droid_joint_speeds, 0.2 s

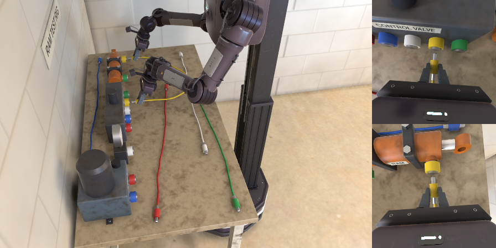R joints -7 18 31 85 -52 -50 25, 451 -456 57, 42 1 -91, 1 -100 0, 18. L joints 27 9 -70 81 -16 -72 86, 450 -65 56, 43 0 -90, 0 -100 0, 18. Torso joints 929. Base. Camera 429 1240 1088, -11 -72 -68, -99 16 -1

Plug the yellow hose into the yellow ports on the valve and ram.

[0.09, 0.02, -0.06, -0.09, 0.06, -0.01, -0.02, 1.00, 0.03, -0.04, 0.06, -0.09, -0.02, 0.04, -0.04, 1.00, 0.000, 0.000, 0.000, 0.00]
